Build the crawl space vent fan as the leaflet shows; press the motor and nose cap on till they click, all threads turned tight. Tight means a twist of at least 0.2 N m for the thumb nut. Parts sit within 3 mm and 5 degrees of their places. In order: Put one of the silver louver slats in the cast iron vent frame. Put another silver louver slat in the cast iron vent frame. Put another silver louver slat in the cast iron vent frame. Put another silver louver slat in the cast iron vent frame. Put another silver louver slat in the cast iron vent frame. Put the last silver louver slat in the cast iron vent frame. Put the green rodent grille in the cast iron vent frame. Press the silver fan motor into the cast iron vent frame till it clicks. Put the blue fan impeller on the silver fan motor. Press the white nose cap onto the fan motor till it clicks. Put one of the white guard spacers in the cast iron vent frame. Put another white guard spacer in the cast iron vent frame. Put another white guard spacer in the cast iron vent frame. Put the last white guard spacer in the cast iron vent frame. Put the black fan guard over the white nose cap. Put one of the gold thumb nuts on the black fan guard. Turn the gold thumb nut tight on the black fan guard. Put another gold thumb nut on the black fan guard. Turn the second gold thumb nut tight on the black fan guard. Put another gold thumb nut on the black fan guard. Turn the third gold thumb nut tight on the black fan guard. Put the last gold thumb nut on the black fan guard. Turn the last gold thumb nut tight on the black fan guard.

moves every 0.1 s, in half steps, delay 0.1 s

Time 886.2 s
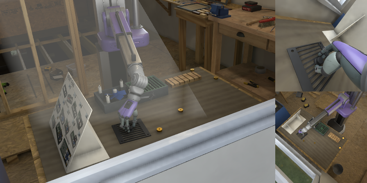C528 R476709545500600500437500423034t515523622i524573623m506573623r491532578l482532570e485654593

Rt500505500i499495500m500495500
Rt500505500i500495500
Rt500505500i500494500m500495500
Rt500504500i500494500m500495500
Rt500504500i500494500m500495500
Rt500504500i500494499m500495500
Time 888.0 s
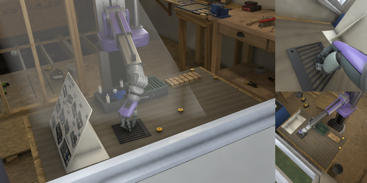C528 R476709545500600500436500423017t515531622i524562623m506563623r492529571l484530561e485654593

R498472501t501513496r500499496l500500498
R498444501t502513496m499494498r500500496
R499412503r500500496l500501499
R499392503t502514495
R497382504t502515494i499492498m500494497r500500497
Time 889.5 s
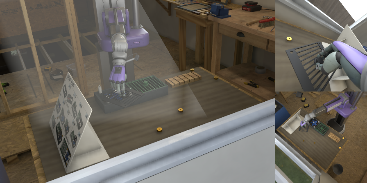C528 R468674571500600500492500400016t515531622i525562623m506563622r492528565l483531556e464624625

R476500578502450499500
R476498578502450499500
R474498579502448499500
R474500579502448499500
R476500578502448499500
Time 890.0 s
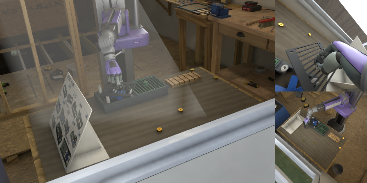C528 R461674592499600499539499408016t515531622i525562623m506563622r492528565l483531556e448624642

R477498577502448499500
R477500577504448498500
R478502570504454498500
R480508561504460498500
R488522539502474499500
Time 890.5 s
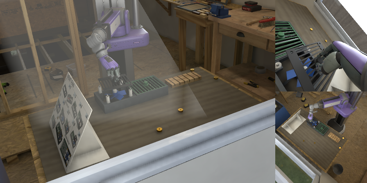C528 R455674613500600499576499435016t515531622i525562623m506563622r492528565l483531556e435624653

R495532518503488501500
R496530506503496501500
R498520501t503515495i498491498
R498510501
R500504500
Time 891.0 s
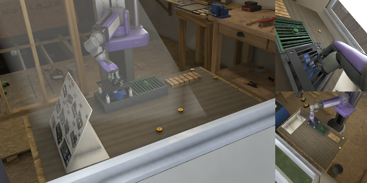C528 R453681618500600500584500445016t515531622i525563623m506563622r492528565l483531556e432629655

hold
hold
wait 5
R498500501502500499500
R498504501503502496500
R497508499
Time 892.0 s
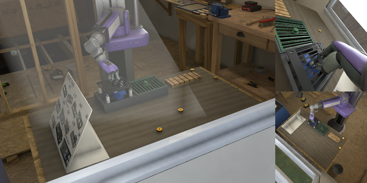C528 R453681618500600500584500445016t516531622i524562623m506562622r492528565l483531556e432630654

R497508499501502497500
R500508500
R501508502
R500508500
R498508501
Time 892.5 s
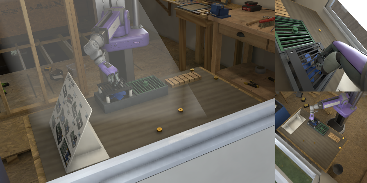C528 R453684618502600502583499444016t516531622i524562623m506562622r492528565l483531556e432632654

R498508501
R501508502
R501506502
hold
hold
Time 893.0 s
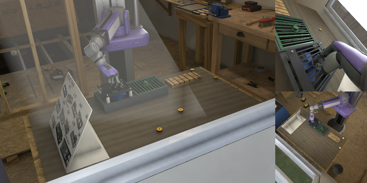C528 R453687618502600501583499444016t516531622i524562623m506562622r492528565l483531556e432634654

Rt501508498i499496499m500497499r500500499
R498498501t500499500i500499500m500499500r500501500l501500500
Ri500501500m500501500r499500500l500500499
R500494500r500500499l499500500
R500482500t500500499i500501500m500501499r500500499l500500501
R499468503t500499500i500501500m500502500l500500501
R499464503t500495500i500505500m500505500r500500501l501500501
R500468500t500493500i500510500m500508501r500500505l500499505
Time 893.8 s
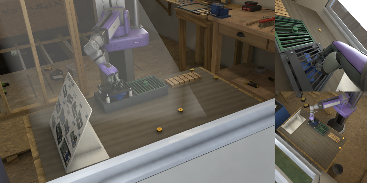C528 R453683618502600502583499444020t515529622i525564623m506564622r492529565l483531556e431631654

R500480500t500495500i499508500r499501509l500500509
Rl499500506
Rr499502506l499502509
Rr500502504
Rr500501503l500501502
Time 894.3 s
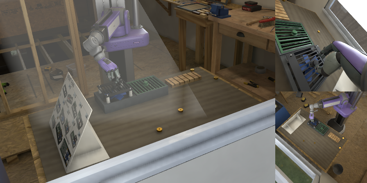C528 R453679618502600501583499444034t515523622i524572623m506572623r491530574l482531564e432628654

Rt500497501i500504500m500497499r500501502l500501502
Rt500487502i498515499m499488495l500500502
Rt500476501i495525497m499474481
Rt500473500i494526496m499470470
Rt500478498i494518496m501480475l500500501
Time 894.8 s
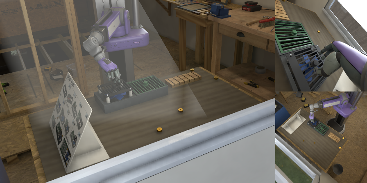C528 R453679618502600501583499444046t515512624i522586623m504560617r491532578l482532569e432628654

Rm502491483
Rm500495490
hold
R504500498t500502500i499499500
R522500491t500506500i499495501
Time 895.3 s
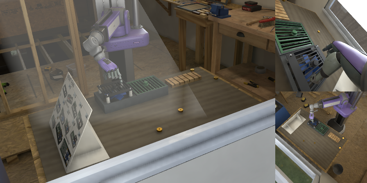C528 R453679618502600501583499444065t515490622i516603619m506537588r491532578l482532570e432628654

R547500482t500509500i499492502
R576502470t500511500i500491503
R598502459t500511500
R610502456t500512500i500495501
R612502455498500501500t500511500i500494501
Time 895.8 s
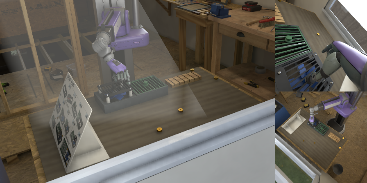C528 R468679611502600502583500444048t515502622i515594621m506536587r491532578l482532570e444628648

R610502456t500509500i500492501
R610502456t500506500i500493501
R610502456t500504500i500492501
R609502454497502499500t500503500i500491501
R609502454t500503500i500492500
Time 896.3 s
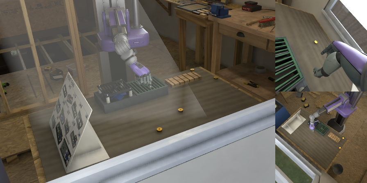C528 R499680599501600502583501444030t515515622i515584623m506536587r491532578l482532570e470629636

R610502456t500505500
R610502456497500499500t500506500i500494500
R606502458t500499500i500499500
R599510461t500503499i500494500m501499498r500499498l501500499
R587522465t500496500i500499500m500501500r500499500l501501501
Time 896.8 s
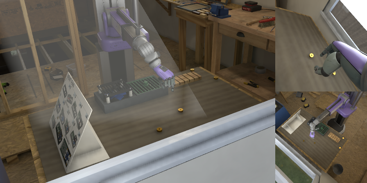C528 R529682587500600501582501443020t515521622i516575623m506536587r491532578l482532570e496630623

R556546478t500501500i499498500
R526566490m500501501r500500501
R505566497t500507499i500493499m500499500r500500499l501500500
R498554501t500501500i500499500m500500501r500500499l500500501
R496536502498500501500t500501500i500499500
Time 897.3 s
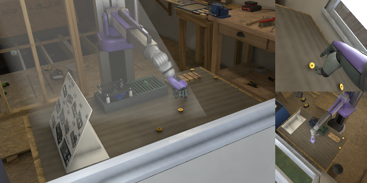C528 R543695582500600501582500443018t515521622i515571623m506536586r491531578l482532570e508642617

R496520502t500500501i500503500
R498508501t500501500
R498502501
R498500501
hold
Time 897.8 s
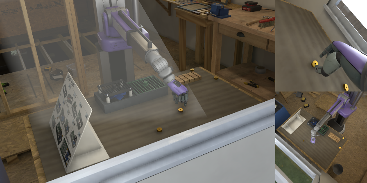C528 R542701582500600500582500443016t515523622i515571623m506537587r491531578l482532570e508647618

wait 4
R496496502
hold
hold
hold
R498500501
R496504502
R496506502
R496508502
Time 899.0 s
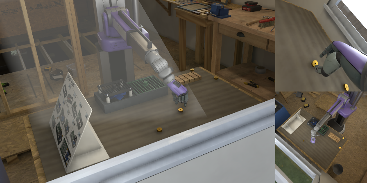C528 R542702582500600500582500443016t515523622i515571623m506537587r491531578l482532570e508648617

R496508502
R495508503
R496508500
R496506500
R498506501
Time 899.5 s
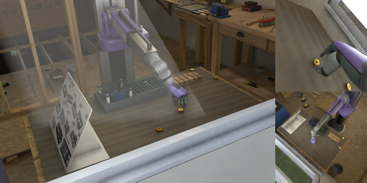C528 R542705582500600500582500443016t515523622i515571623m506537587r491531578l482532570e507650617

R499508503
R498508501
R498508501
R498508501
R498508501
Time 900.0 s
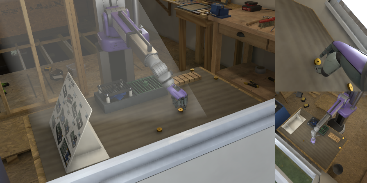C528 R542707582500600500582500443016t515523622i515571623m506537587r491531578l482532570e507652617

R496508502
R497508504
R499506503
R498504501
R498502501
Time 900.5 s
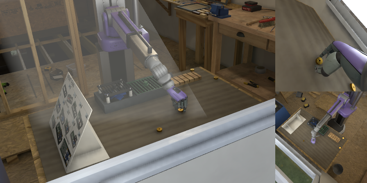C528 R542710582500600500582500443016t515523622i515571623m506537587r491531578l482532570e507655617

R498502501
R498504501
R498504501
R498498501
hold
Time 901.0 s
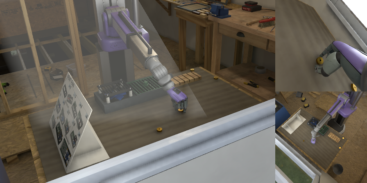C528 R542711582500600500582500443016t515523622i515571623m506537587r491531578l482532570e507656617

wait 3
Rt500500501
hold
R496496502499500498500
Rt500502500i500501500
Rt500505500i500498500
Rt500506499
hold
